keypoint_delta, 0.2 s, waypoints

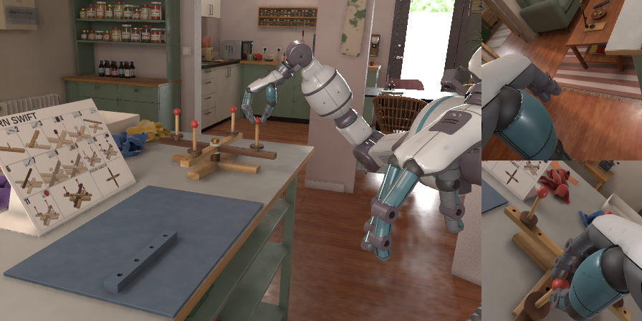R 69 283 1475, -4 100 0, -99 -4 12, 13, tips 22 43 152, 35 76 154, 8 76 154. L 236 241 515, 0 100 0, 90 0 44, 119, tips 21 14 152, 30 -130 154, 6 -130 154. Base. Camera 1331, 1 28 96, 100 -3 0

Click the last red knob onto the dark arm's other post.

R500500500488500501512501498t500509497i499495499m500495498 L500500500
